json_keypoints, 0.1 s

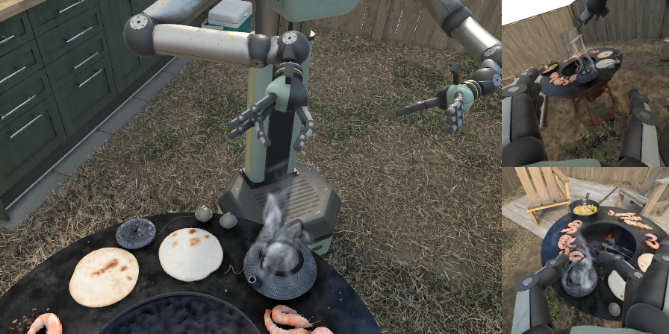R 562 -385 342, 75 -49 -44, -52 -85 6, 44, tips 0 -34 145, 23 102 129, 0 28 146, -23 102 129. L 534 58 274, 13 -98 -14, -92 -7 -39, 126, tips 0 76 145, 23 -74 147, 0 -74 147, -23 -74 147. Camera 1125 -741 850, -67 34 -66, 43 90 4
{"right": {"points": [471.9, -325.8, 394.9, 578.8, -357.3, 340.0, 545.4, -412.0, 343.9], "thumb": [0.0, -34.2, 144.9], "index": [23.0, 102.4, 129.4], "middle": [0.0, 27.8, 146.1], "ring": [-23.0, 102.4, 129.4]}, "left": {"points": [518.2, 175.7, 290.3, 467.0, 52.9, 245.4, 600.9, 62.9, 302.7], "thumb": [0.0, 75.8, 144.9], "index": [23.0, -74.1, 146.5], "middle": [0.0, -74.1, 146.5], "ring": [-23.0, -74.1, 146.5]}}

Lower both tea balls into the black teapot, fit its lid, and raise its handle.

{"right": {"points": [495.5, -295.8, 370.6, 593.6, -336.7, 306.2, 553.2, -387.1, 309.1], "thumb": [0.0, -32.3, 144.9], "index": [23.0, 102.9, 129.6], "middle": [0.0, 29.8, 146.4], "ring": [-23.0, 102.9, 129.6]}, "left": {"points": [519.4, 176.2, 289.5, 468.2, 53.3, 244.8, 602.1, 63.4, 302.2]}}
